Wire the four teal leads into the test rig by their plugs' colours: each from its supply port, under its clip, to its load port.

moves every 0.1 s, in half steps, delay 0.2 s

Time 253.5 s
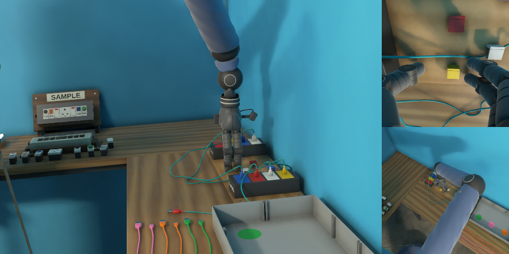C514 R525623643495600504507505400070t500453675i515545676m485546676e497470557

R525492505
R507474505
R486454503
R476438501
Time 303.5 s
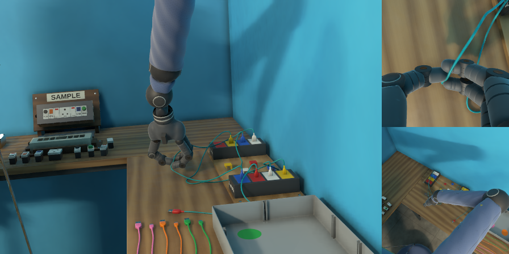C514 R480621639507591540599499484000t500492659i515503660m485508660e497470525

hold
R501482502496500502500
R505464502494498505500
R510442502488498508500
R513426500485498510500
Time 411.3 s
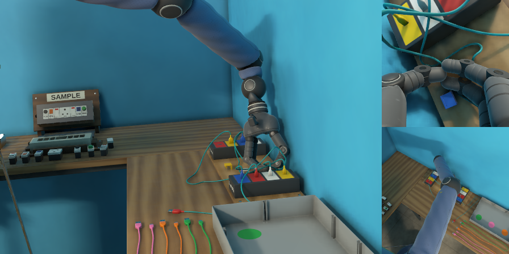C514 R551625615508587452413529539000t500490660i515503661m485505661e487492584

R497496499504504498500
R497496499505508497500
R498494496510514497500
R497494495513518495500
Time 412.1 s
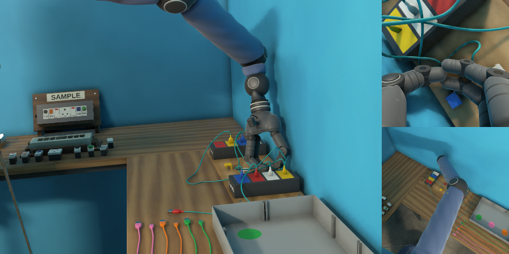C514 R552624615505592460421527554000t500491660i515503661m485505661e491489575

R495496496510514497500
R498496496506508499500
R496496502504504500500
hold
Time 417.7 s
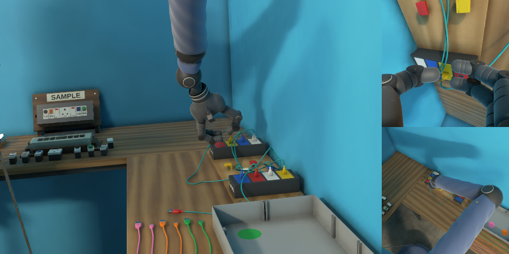C514 R523606659540583540408539511016t500480658i515518660m485518660e497471534

R498498501
hold
R498500501499498503500
R502506499499496507500
R506516495501492515500
R512524492502488521500
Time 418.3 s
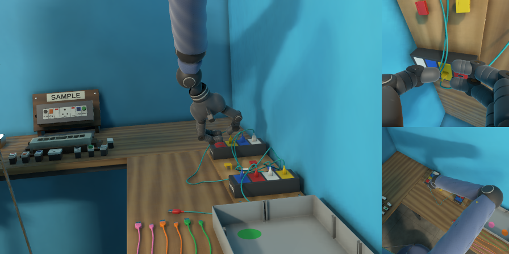C514 R523607659538583540408538510016t500480658i515518660m485518660e497471533

R514528488504484525500
R512530489504484525500
R509524491502486521500
R506514495501490515500
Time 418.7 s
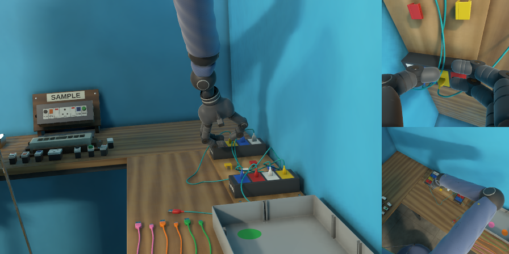C514 R525612658523587544403525502016t500480658i515518660m485518660e497474530

R504508498500494509500
R498502501500498504500
hold
hold
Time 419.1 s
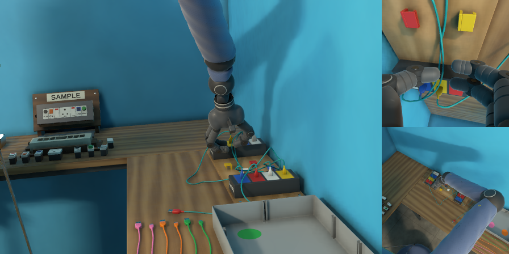C514 R527616656509588546401513495016t500480658i515518660m485518660e497476529

R497498499
hold
R498498501
R498500501
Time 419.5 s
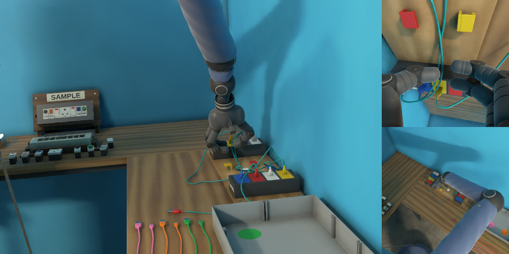C514 R527616656508588546401512495016t500480658i515518660m485518660e497476529

hold
R498498501
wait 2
R496512502e499510507
R496526502e498520510
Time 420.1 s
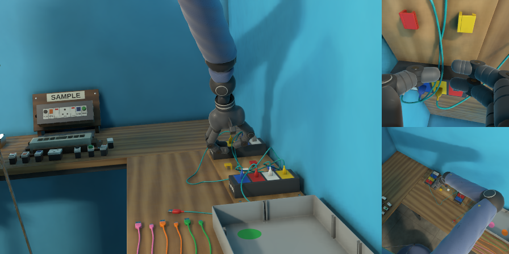C514 R527616656509588546401512495016t500480658i515518660m485518660e497477529

R496530506e498526514
R500522509e498522514
R499510507e499514512
hold
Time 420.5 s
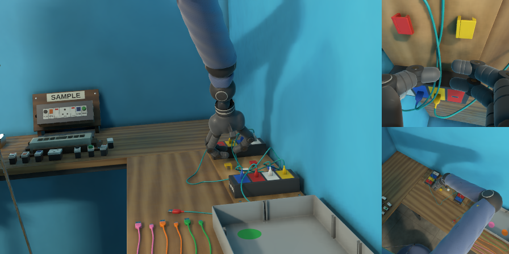C514 R527621656508588546401512495016t500480658i515518660m485518660e497479531

hold
hold
hold
R499498503
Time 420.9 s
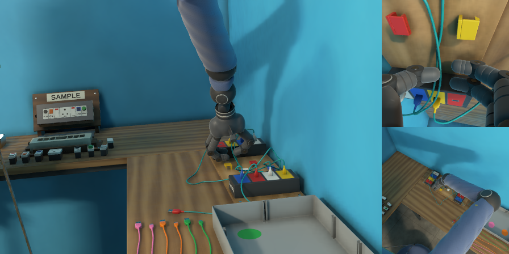C514 R527623657509588546401512495016t500480658i515518660m485518660e497480532

Rt500505500i500495500m500495500
hold
Ri500495500m500495500
Rt500503500i500495500m500495500
Rt500503500i500495500m500495500
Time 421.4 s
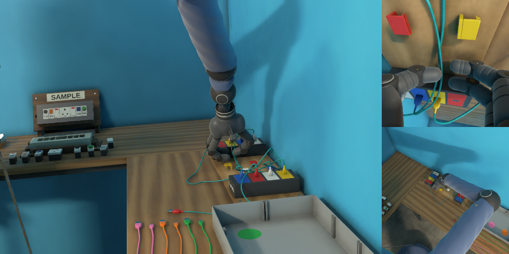C514 R527623657509588546401512495009t500484658i515515660m485515660e497481532

Rt500503500i500495500m500495500
Rt500504500i500495500m500495500
Rt500504500i500495500m500495500
Rt500504500i500495500m500495500
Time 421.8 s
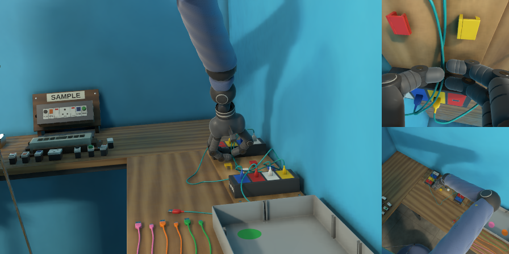C514 R527623657509588546401512495000t500487658i515510660m485510660e497481532

Rt500504500i500496500m500496500
Rt500505500
Rt500505499i500497499m500497499
Rt500502498i500497498
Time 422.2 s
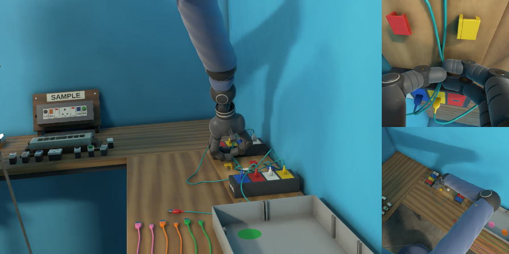C514 R527623657509588546401512495000t500490659i515505661m485505661e497481532

Rt500503497i500495497m500495498
hold
R498496501t500504497
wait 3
R496492502
R496486502
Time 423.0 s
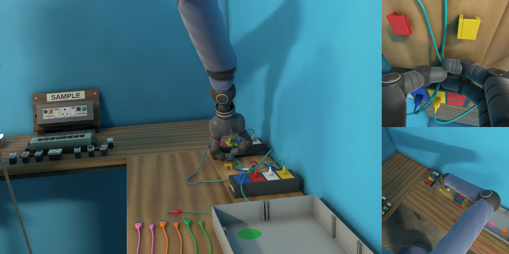C514 R527623657509588546401512495000t500491660i515504661m485504661e497480532

R499476503
R501472502
R501480502
R498492501
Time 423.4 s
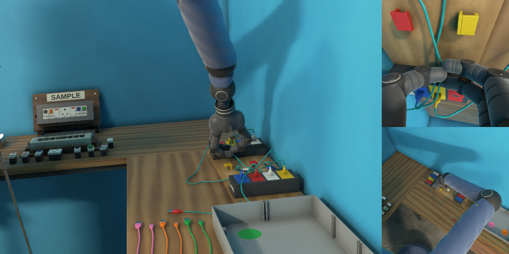C514 R527620657509588546401512495000t500491660i515504661m485504661e497479531

hold
hold
R503484501496500497500
R507470501494502496500
R517456503489504492500
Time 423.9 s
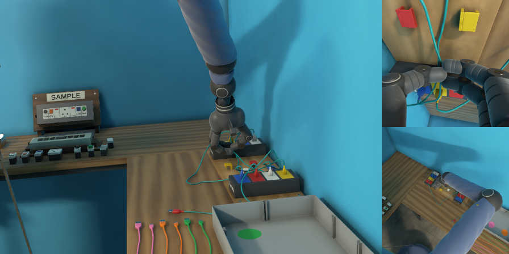C514 R527618657509589546401512495000t500491660i515504661m485504661e497478531

R529454503486504487500e504458534
R546464506488506481500e503466541
R555484506492508480500e501486538
R559498506494508479500
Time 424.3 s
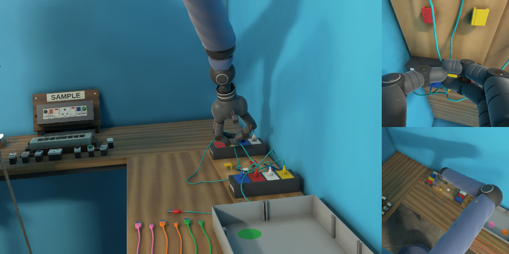C514 R533610657516591539402519496000t500491660i515504661m485504661e498470534

R555502506495508478500
R542500503495506482500
R525498501498504487500
R510496502498502492500
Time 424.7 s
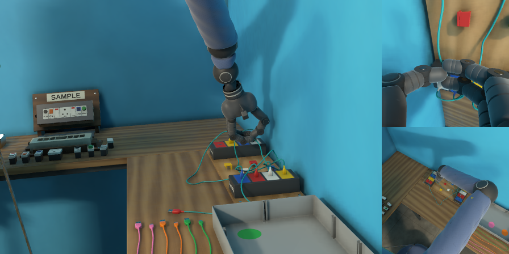C514 R545610658532589534406533501000t500491660i515504661m485504661e498468541

R501498502
hold
hold
R494502501501502506500
